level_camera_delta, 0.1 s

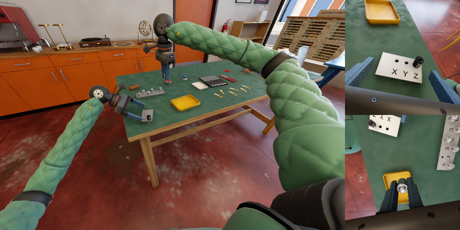R -36 249 609, 0 100 0, -54 0 84, 18. L -168 403 505, 84 53 6, 7 0 -100, 110. Camera 1297, 0 65 76, 100 0 0

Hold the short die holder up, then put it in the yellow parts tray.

R500500500500500500482 L507517500500500500500
